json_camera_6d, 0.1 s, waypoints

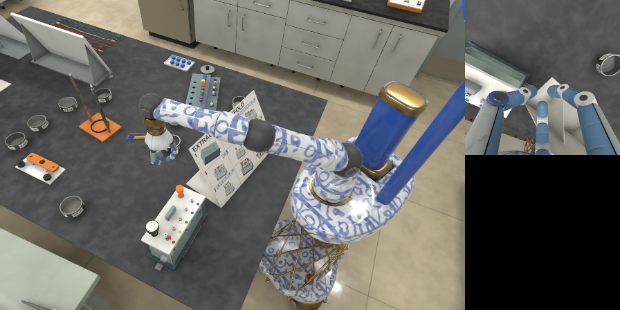R -249 12 1114, -4 62 78, 40 -70 58, 19, tips 0 -18 147, 15 9 147, -15 9 146. Base. Camera 1924, 4 -63 -78
{"arm": {"position": [-0.249, 0.012, 1.114], "rotation": [-0.915, -0.339, 0.220, 0.402, -0.705, 0.584], "gripper": 0.019, "thumb": [0.000, -0.018, 0.147], "index": [0.015, 0.009, 0.147], "middle": [-0.015, 0.009, 0.146]}, "base": [0.000, 0.000, 0.000]}

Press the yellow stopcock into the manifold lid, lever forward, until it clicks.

{"arm": {"position": [-0.249, 0.011, 1.114], "rotation": [-0.912, -0.344, 0.224, 0.408, -0.703, 0.583], "gripper": 0.019, "thumb": [0.000, -0.018, 0.147], "index": [0.015, 0.009, 0.147], "middle": [-0.015, 0.008, 0.146]}, "base": [-0.038, -0.047, -0.137]}
